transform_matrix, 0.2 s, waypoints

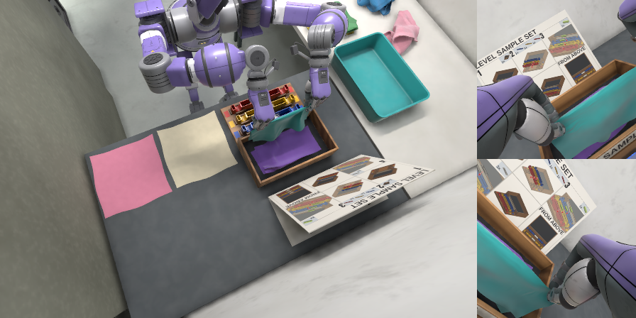R 595 49 172, 16 -24 -96, 98 11 14, 0, tips 14 37 125, 17 50 125, 7 45 63, -10 43 55. L 565 246 161, 13 -15 -98, -99 3 -14, 0, tips 17 -46 122, 17 -60 124, 7 -45 63, -10 -43 56. Base. Camera 916 -158 933, -29 13 -95, 31 95 4
right matrix: -0.070 0.985 0.158 0.595 0.965 0.107 -0.239 0.049 -0.253 0.136 -0.958 0.172; gripper: 0.000; thumb: 0.014 0.037 0.125; index: 0.017 0.050 0.125; middle: 0.007 0.045 0.063; ring: -0.010 0.043 0.055
left matrix: -0.051 -0.990 0.135 0.565 -0.989 0.031 -0.146 0.246 0.140 -0.141 -0.980 0.161; gripper: 0.000; thumb: 0.017 -0.046 0.122; index: 0.017 -0.060 0.124; middle: 0.007 -0.045 0.063; ring: -0.010 -0.043 0.056
base: 0.000 0.000 0.000

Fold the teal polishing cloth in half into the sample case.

right matrix: -0.087 0.983 0.163 0.596 0.964 0.125 -0.236 0.049 -0.253 0.136 -0.958 0.167; thumb: 0.018 0.061 0.115; index: 0.022 0.027 0.113; ring: -0.010 0.043 0.056
left matrix: -0.034 -0.990 0.137 0.563 -0.990 0.014 -0.144 0.245 0.140 -0.141 -0.980 0.156; thumb: 0.019 -0.069 0.110; index: 0.020 -0.035 0.113
